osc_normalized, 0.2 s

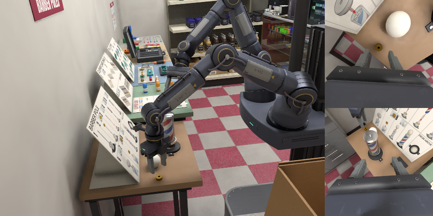R 511 -61 1026, 40 57 -72, 83 -56 0, 69. L 623 268 860, 0 -1 -100, -77 -64 0, 51. Base. Camera 628 1132 1504, -4 -91 -42, -99 9 -8

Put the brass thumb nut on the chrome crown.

[0.000, 0.000, 0.000, 0.000, 0.000, 0.000, -0.26, 0.002, 0.002, -0.125, 0.007, 0.001, 0.000, 0.06, 0.000, 0.000, 0.000]
